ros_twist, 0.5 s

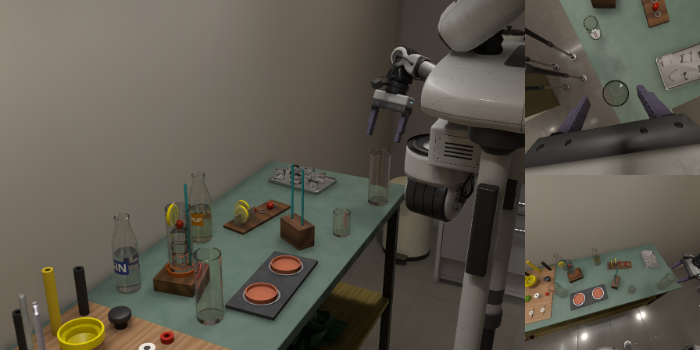R 509 -478 1066, 10 36 -93, 97 -25 1, 84. Base. Camera -40 1275 1701, 44 -81 -39, -88 -47 -1

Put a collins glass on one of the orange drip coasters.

twist: {linear: {x: -0.004, y: -0.035, z: -0.015}, angular: {x: 0.02, y: 0.01, z: -0.01}}
gripper: {position: 0.084}
cmd_vel: {linear: {x: 0.000, y: 0.000}, angular: {z: 0.000}}
